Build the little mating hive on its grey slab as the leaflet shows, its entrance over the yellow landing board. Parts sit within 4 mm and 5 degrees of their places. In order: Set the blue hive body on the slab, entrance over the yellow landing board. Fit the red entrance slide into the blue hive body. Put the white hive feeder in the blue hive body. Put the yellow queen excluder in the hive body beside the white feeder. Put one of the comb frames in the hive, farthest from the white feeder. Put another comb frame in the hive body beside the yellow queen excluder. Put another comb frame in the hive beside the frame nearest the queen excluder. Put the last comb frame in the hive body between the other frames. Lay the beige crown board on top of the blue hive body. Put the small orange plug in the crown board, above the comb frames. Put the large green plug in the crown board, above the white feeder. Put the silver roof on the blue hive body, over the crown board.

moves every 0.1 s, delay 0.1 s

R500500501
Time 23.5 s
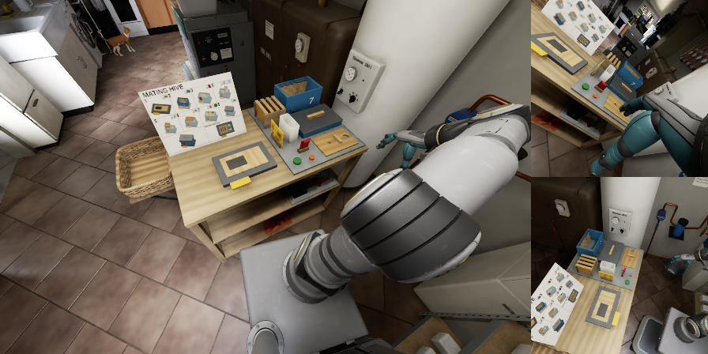C555 R589599335500600500476500597081t513490603i518589604m503590605e534546267

B501498501
B504492503
B508482505
B512473508
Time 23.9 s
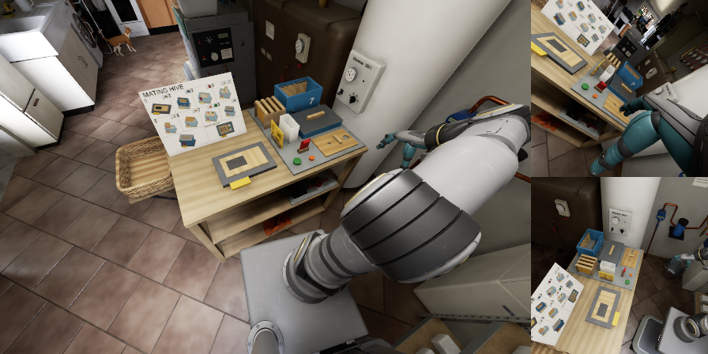C555 R591599336500600500476500597081t513490603i518589604m503590605e536546269

B516465511
B520457513
B523450515
B526444517
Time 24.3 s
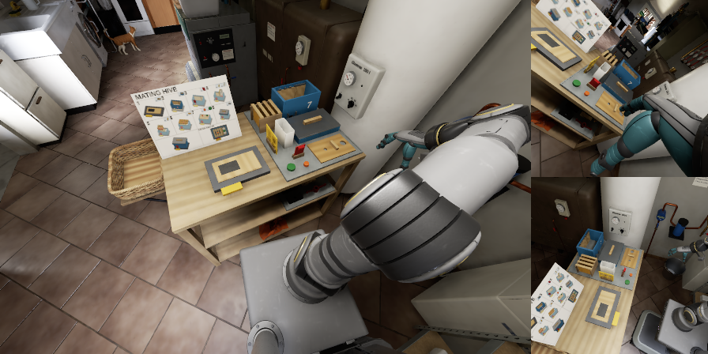C555 R592600339500600500473500596081t513490603i518589604m503590605e539546269

B528440519
B530436520
B531434521
B532433521
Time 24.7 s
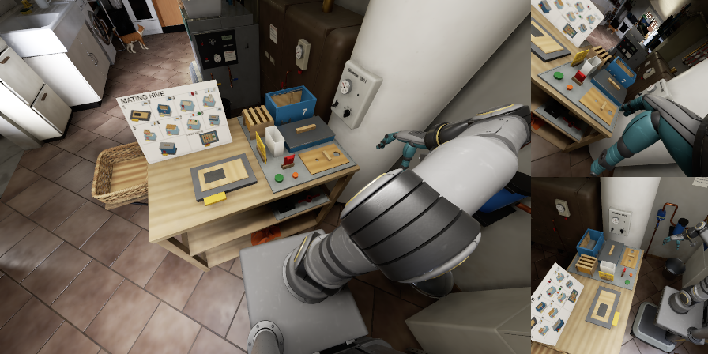C555 R593598341500600500474500597081t513490603i518589604m503590605e539545272

B532433521
B531434520
B529437519
B527441518
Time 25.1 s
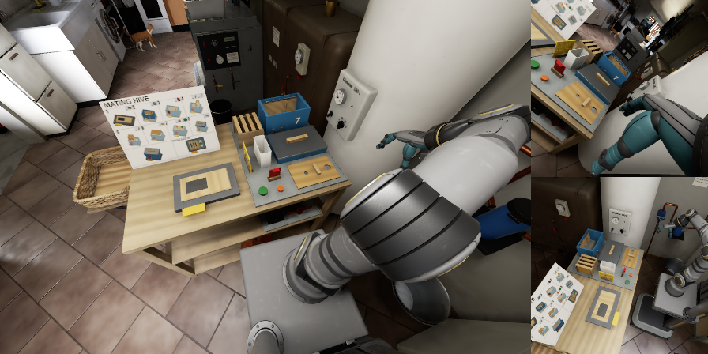C556 R595596341500600500476500597081t513490603i518589604m503590605e540543273

B525446517
B523452515
B519459513
B515467511
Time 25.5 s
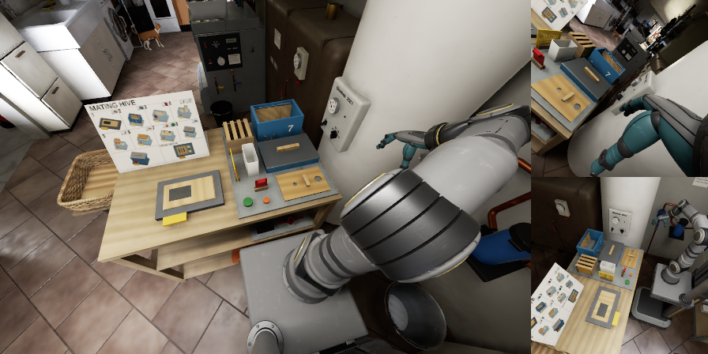C554 R591597340500600500475500597081t513490603i518589604m503590605e536543271

B511475508
B507484505
hold
hold
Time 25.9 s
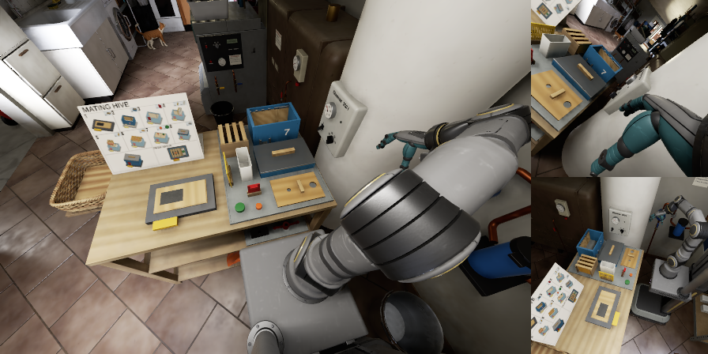C554 R590599332500600500476500597081t513490603i518589604m503590605e535546263

hold
hold
hold
R499494502t500502501i500498501m500497500
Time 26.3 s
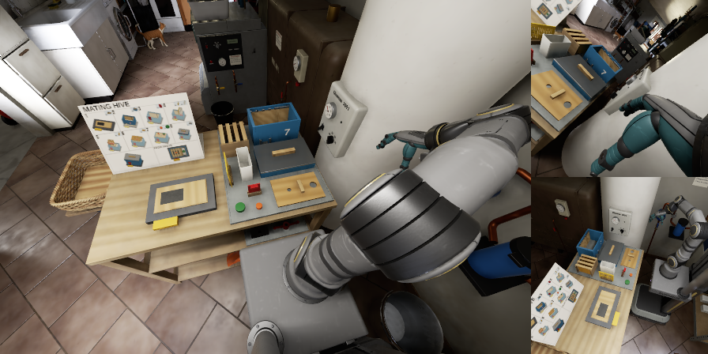C554 R587599338500600500475500597081t513490603i518589604m503590605e533546269

R495488505t500508501i500492501m500492500
R485485513t500511501i500489501m500488500
R474487523501500500500t500512500i500488500m500488500
R461496533502500501500t500512500i500489500m500488500
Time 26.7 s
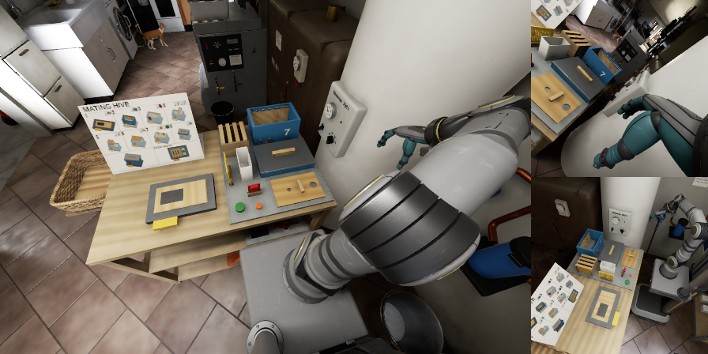C554 R585595336500600500476500597062t513502604i518576605m503577605e534546263

R453505540t500512500i500489500m500488500
R448514544503500501500t500508500i500489500m500488500
R447519545t500512499i500494499m500497499
R447522546503500501500t500501500i500499500m500499500
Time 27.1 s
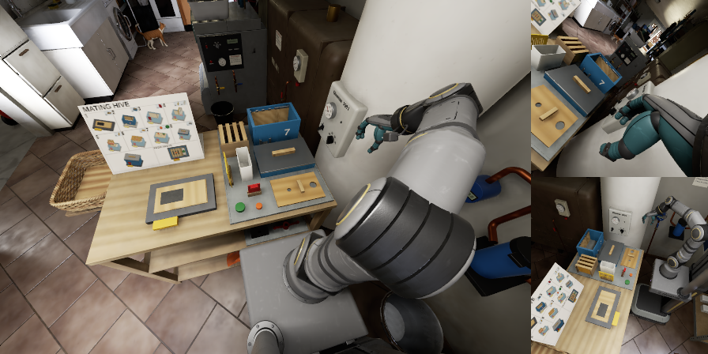C554 R567598354499600503475497597040t513512604i518565605m503565605e530546266

R448523546503500501500t500501500i500499500m500499500
R450523548t501513498i500489498m500493499
R452523549503500501500t500501500i500498500m500498500
R455524552503500501500t500508499i500495500m500497500
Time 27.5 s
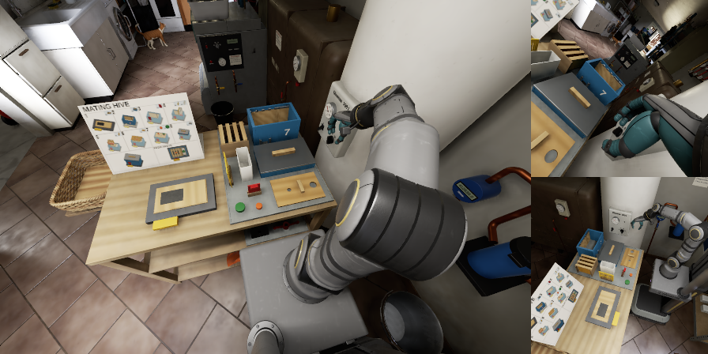C554 R550606369499600505475495597027t513520604i518559604m503562605e531546272

R457525553503500501500t499495501i500504501m500501501
R459525555503500500500
R461525556503500500500
R462525557504500500500i500502500
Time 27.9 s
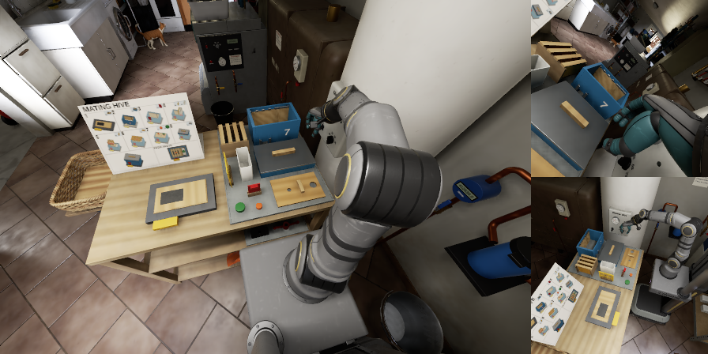C554 R536614387498600508475492596034t512516605i518562605m503563605e533547285

R464525558504500501500
R466526559504500501500
R467526560
R468526561503500501500
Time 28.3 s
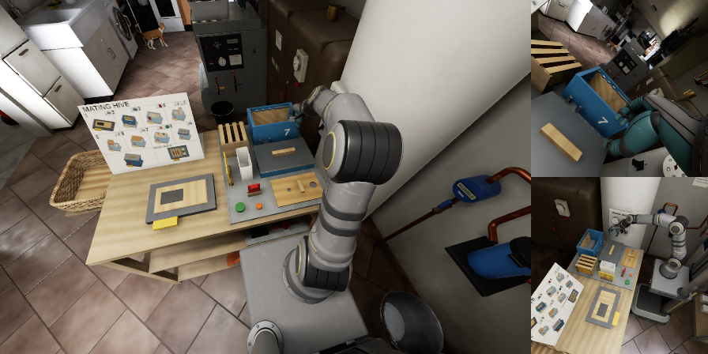C554 R524622406497599511475489596035t512516605i518563605m503563605e532553302

R469526561504500501500
R473525558
R476523554504500500500
R482518542
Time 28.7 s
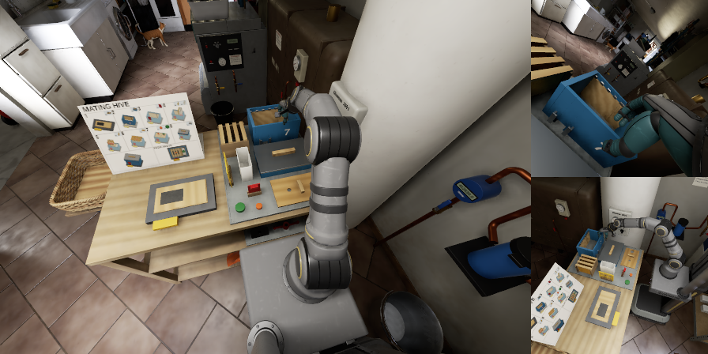C554 R514630424496599514475486596035t512516605i518563605m503563605e528565318

R488513530
R494507516
R499503508
hold
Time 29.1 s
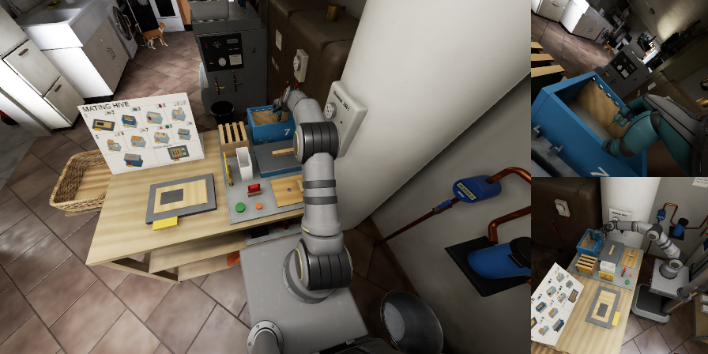C554 R510634432496599515475484596035t512516605i518563605m503563605e526573324

hold
hold
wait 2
R500505499
R500512498501500501500
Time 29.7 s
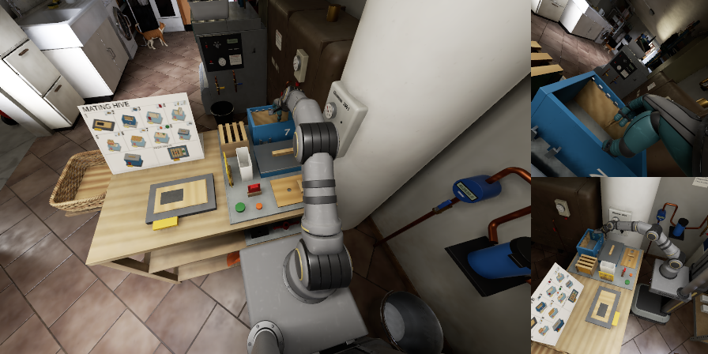C554 R510634432496599516475484595035t512516605i518563605m503563605e526573325

R500523497
R500532497
R500540497
R500543499
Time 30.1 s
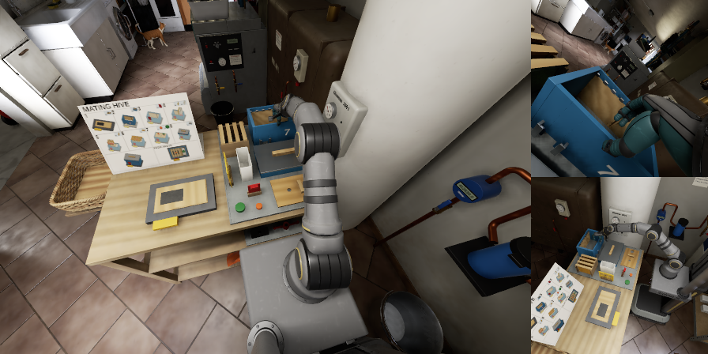C554 R510643431495599517475483595035t512516605i518563605m503563605e527575326

R500541499
R501537500
R500529499
R500520500
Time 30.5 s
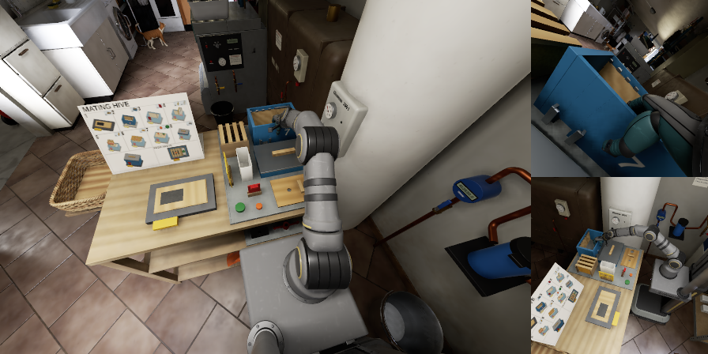C554 R510656431495599516475483595035t512516605i518563605m503563605e529580329

R501511500
hold
hold
hold
Rt501506500i500495500m500495500
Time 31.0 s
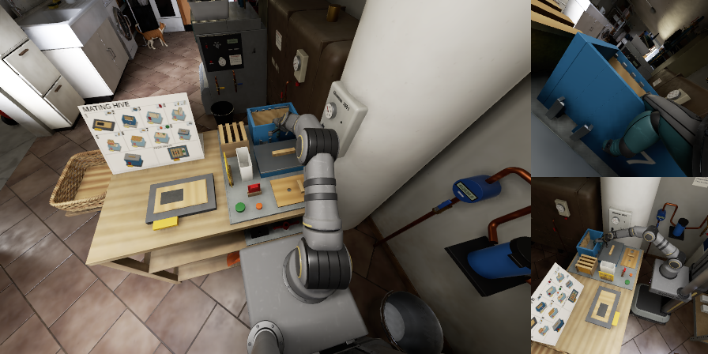C554 R515658426496598517476483596035t512516605i518563605m503563605e533581325

hold
Rt500506500i500495500m500494500
Rt500505500i500495500m500494500
Rt500505500i500495500m500494500
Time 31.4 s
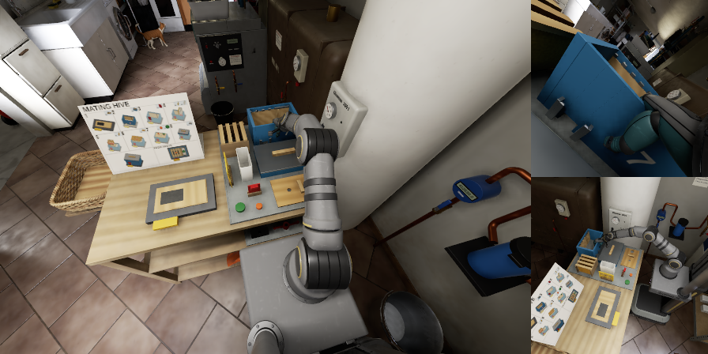C554 R514658426496599517476483596023t513521605i518557605m503556606e532581325

Rt500499500i500495500m500494500
Ri500495500m500494500
Ri500495500m500494500
Ri500495500m500494500
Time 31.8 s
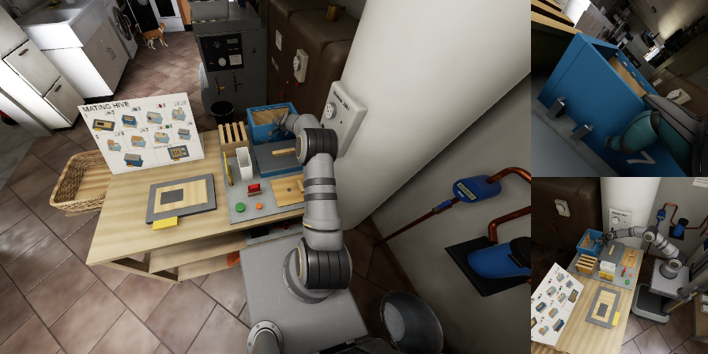C554 R510658431496599516475483595017t513521605i518551605m503549606e529581330

Ri500495500m500494500
Ri500494500m500494500
Ri500494500m500499499
Rt500504499i500497499m500497498
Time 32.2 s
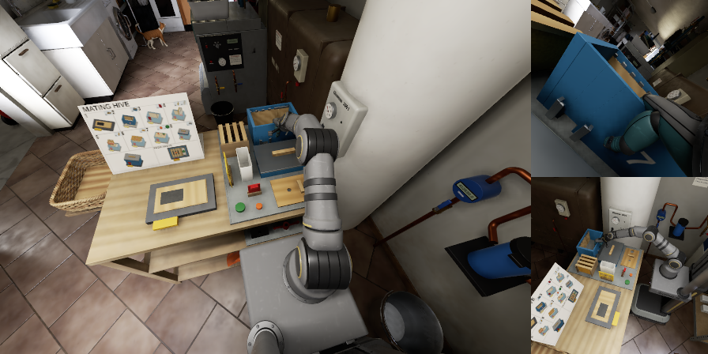C554 R510658432496598517475483595013t513520605i518546606m503545607e529581330

Rt502519495i499490495m500493496
Rt504533486i498481489m501487493
Rt505541478i498475484m501484490
R500500500i498476485
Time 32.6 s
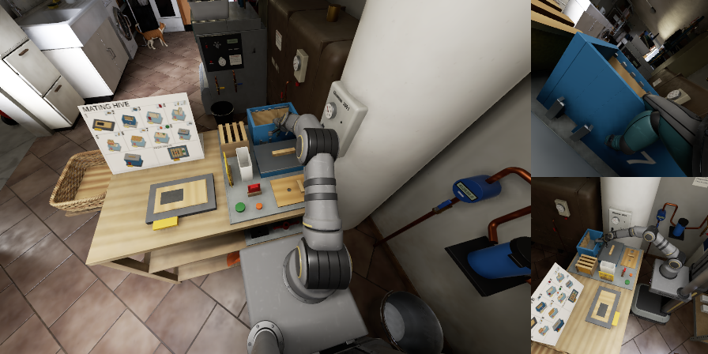C554 R510658431495599517475483595008t513524604i518544605m502544606e529581330

R500497500i498475485m502483491
R500491500
R500483500m501483490
R500471500
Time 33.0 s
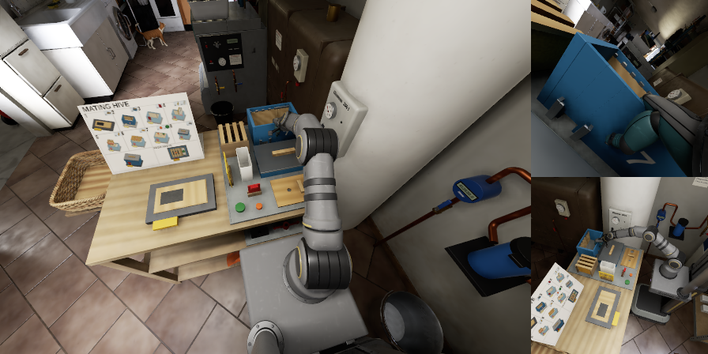C554 R510657431496599516475484595008t513524604i517544605m504544606e529580329

R501461500
R500452500
R500450499
R497450497
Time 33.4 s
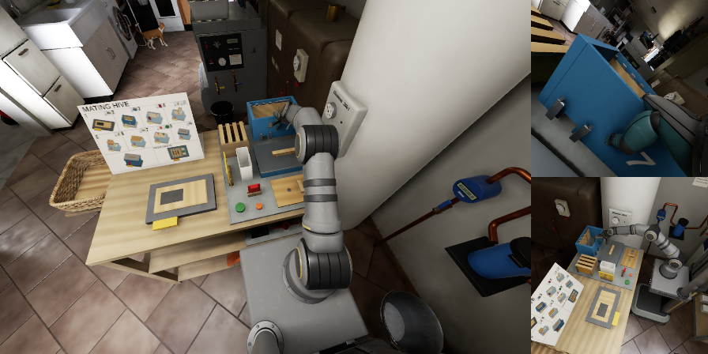C554 R510644431496599515475484595008t513523604i517544605m502544606e527575326

R494452493
R487455486
R481459479
R474465472
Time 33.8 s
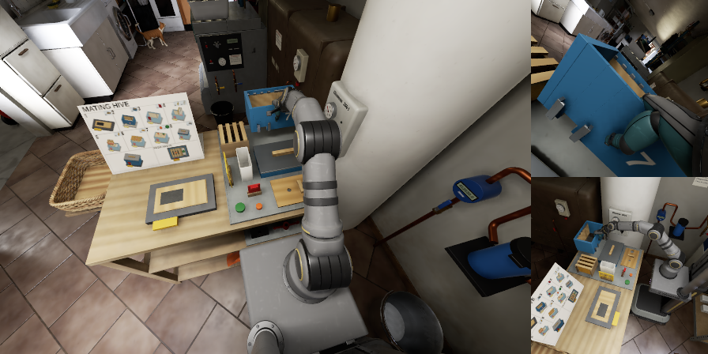C554 R507630427496599516475484595008t513523604i517544605m502544606e525568320

R469472467
R465479463502500500500
R462484461
R460489458
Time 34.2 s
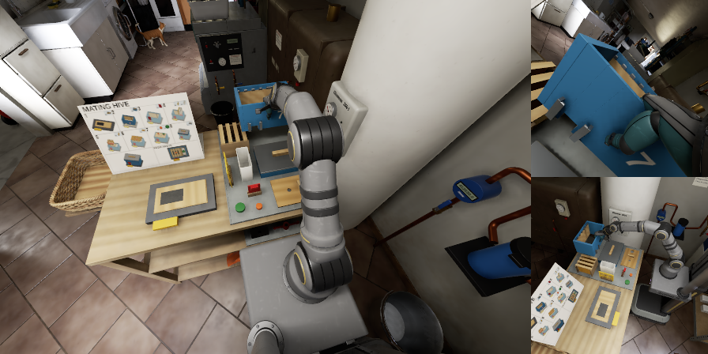C554 R496622416496599516475483595008t513523604i517544605m502544606e520559309

R459493457
R458496456
R458498456501500501500
R458498456
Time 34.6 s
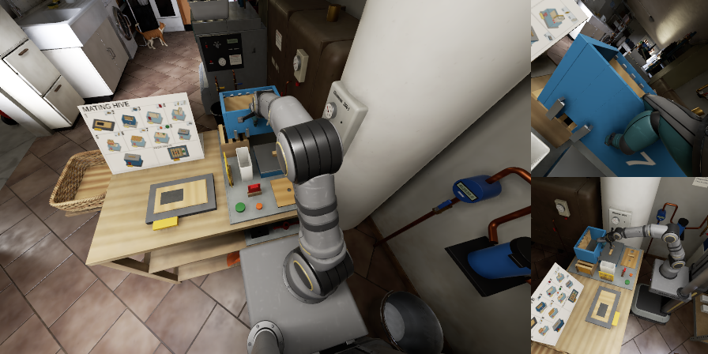C554 R482621402496598517475483595008t513523604i517544605m502544606e514554298

R458498456
R458498456
R457498456
R457497456
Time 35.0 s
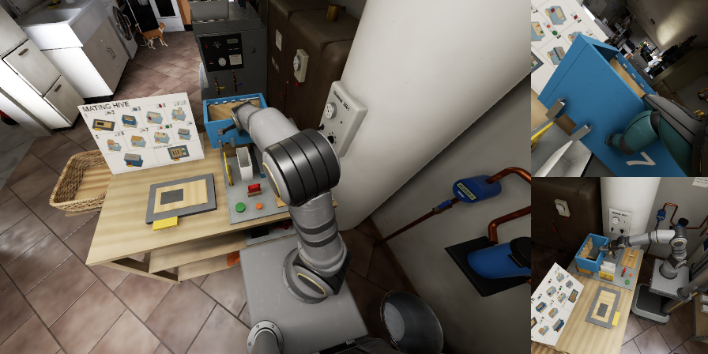C554 R469621387495598517475483595008t513523604i517544605m502544606e510551288

R457497456
R458498456e484501469
R458498456i498477486m502483489e483503470
R457498456502500500500e483504470
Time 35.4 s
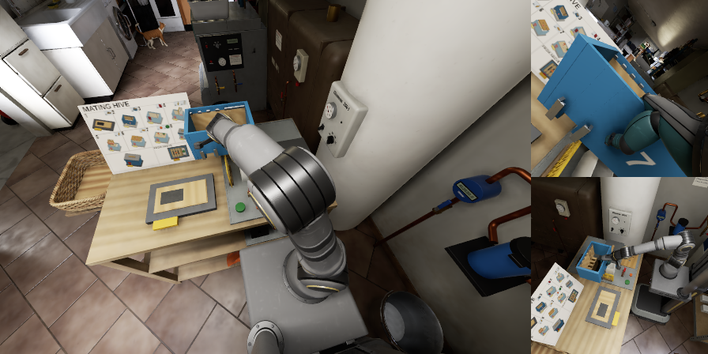C554 R455621372495599517475483595008t513523604i517544605m503544606e505551278

R457498456
R457499456
R457501456
R458503456501500501500
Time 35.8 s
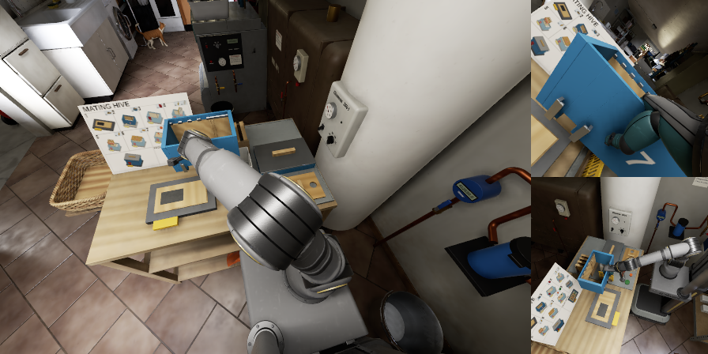C554 R444622353496598518476482595008t513523604i518544605m504544606e503553265

R458507456
R459511457
R460515458
R462521461502500501500
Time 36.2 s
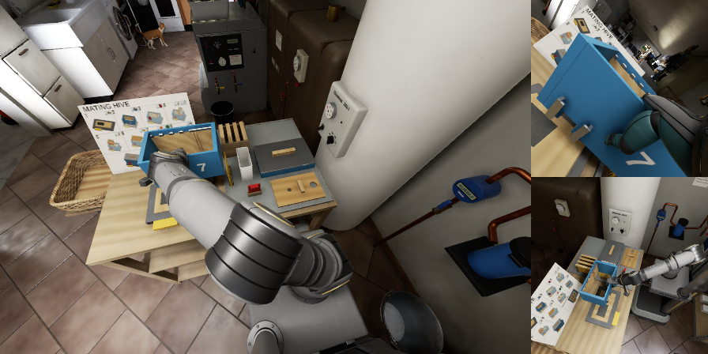C554 R430626339495598517477482596008t513523604i518544605m504544606e497557258

R466528464
R471534470
R478537477
R485536484
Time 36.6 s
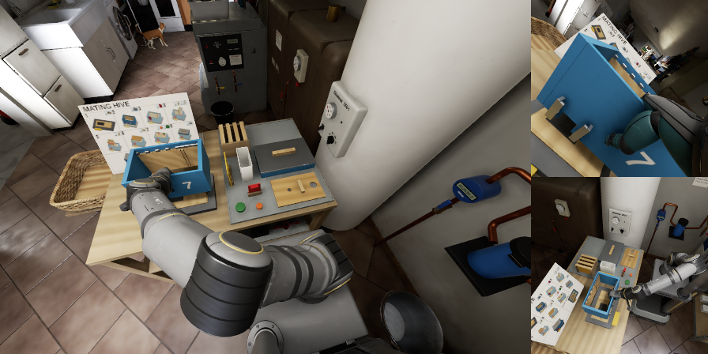C554 R416638331495598518476481595008t513523604i518543605m504544606e487565257

R492532491
R496525495
R499517498
R500510500
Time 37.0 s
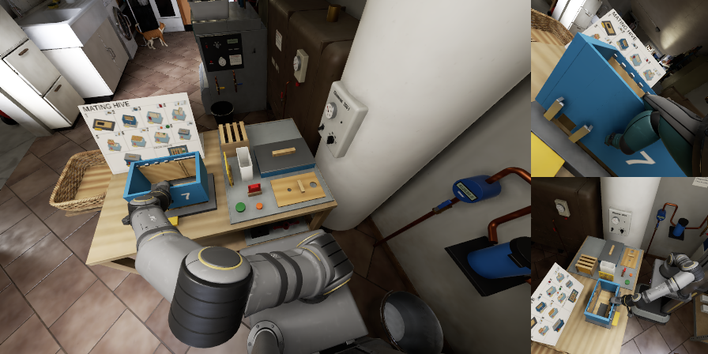C554 R414646329495598518476481595008t513523604i518544605m504544606e483570255

hold
hold
hold
hold
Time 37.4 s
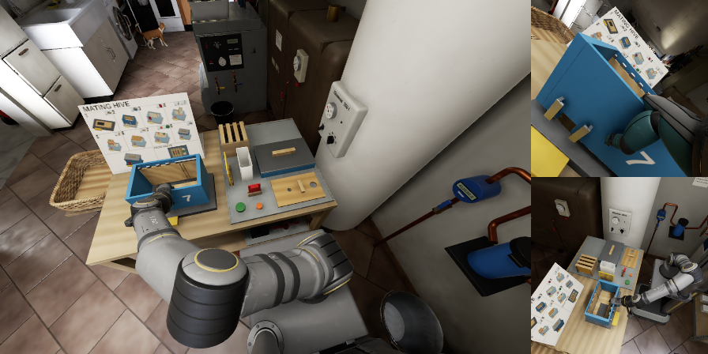C554 R414648329495598518476481595008t513523604i518544605m504544606e482571255

hold
hold
R502496501t504540478i498478487m501482488
R502496501502500500500
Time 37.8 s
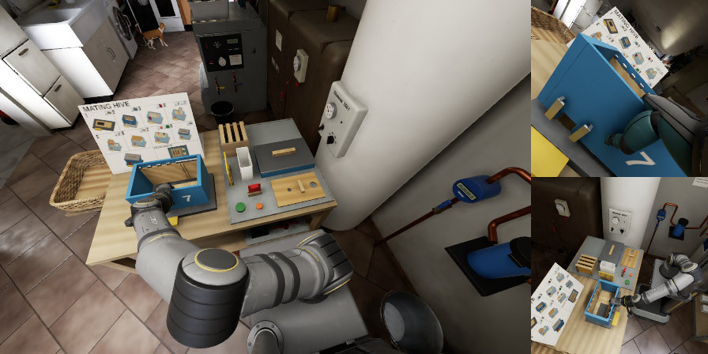C554 R414648330495598518476481595008t513523604i518544605m504544606e482571255

hold
hold
hold
R500502500501499501500
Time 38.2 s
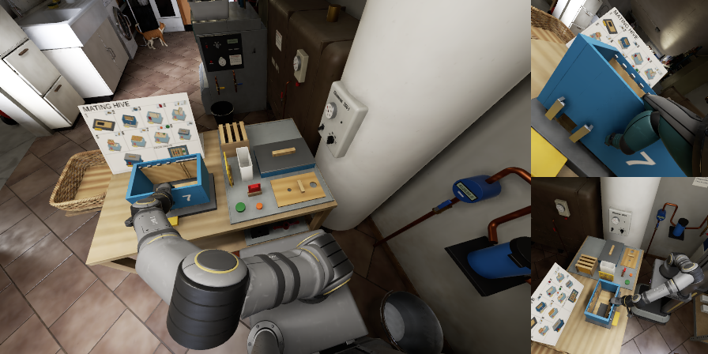C554 R414647330495598519476480595008t512523604i517544605m503544606e482571255

R501507500501498501500
R501512500500498500500
R501515501500498500500
R500514501
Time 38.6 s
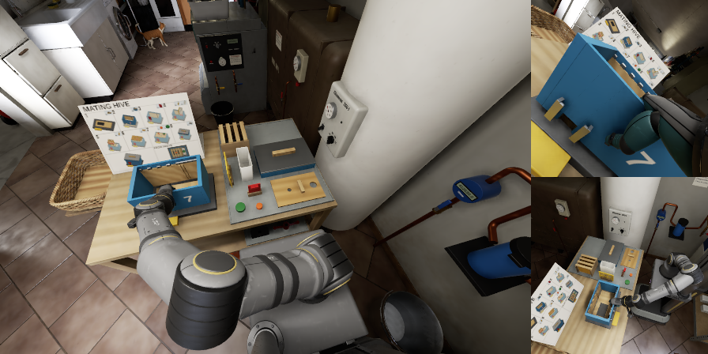C554 R414651330495598518474481595008t512523604i517544605m503544606e481572255

R500511502
hold
hold
hold
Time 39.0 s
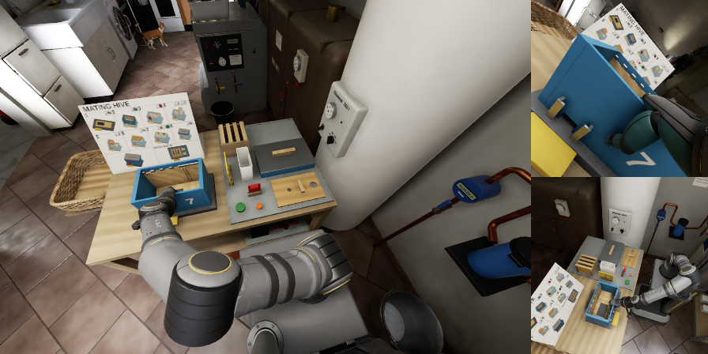C554 R414655330494598518473481595008t512524604i517544605m503544606e480574255

R501498500
R501498500500500500500
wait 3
R501500501500500500500t501522492i499488494m501490494
Rt500499500i500499500m500499500
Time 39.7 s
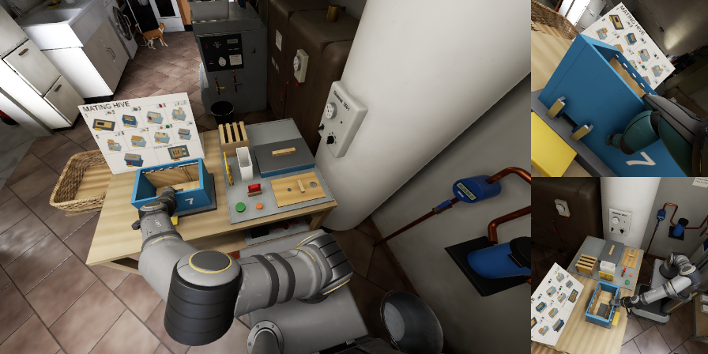C554 R417655326495598518474482595008t512524604i517544605m504544606e482574250

Ri501501500m500501500
Rt500499500i501502500m499502500
R501500500t500499499i500502499m499502499
Rt500498500i500503500m499503500
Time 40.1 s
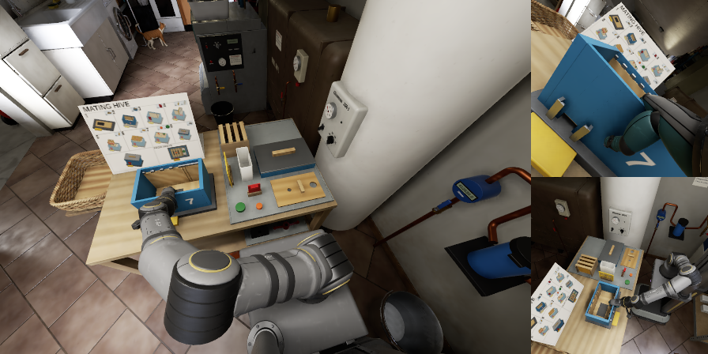C554 R417655326495598517474482595013t512521605i517546605m504546606e482574250

Rt500495499i500510500m500511499
Rt500491500i500515500m500514499
Rt500494500i500514500m500514499
Rt500498500
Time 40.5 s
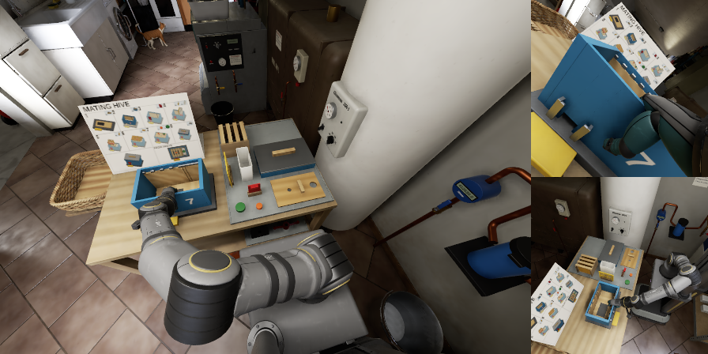C554 R417655326495598517474482595030t512515604i517557605m503557605e482574250

Rt500502500
hold
R501496501
R501490501
